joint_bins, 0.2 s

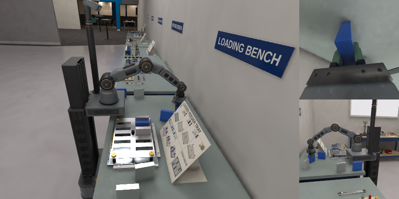R joints 2 59 68 0 53 -58, 636 -21 74, 0 0 -100, -83 56 0, 25. Torso joints 589. Base. Camera 213 -1177 779, 13 87 -47, 99 -12 4

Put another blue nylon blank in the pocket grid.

128 116 132 128 136 128 1 128 128 128 128
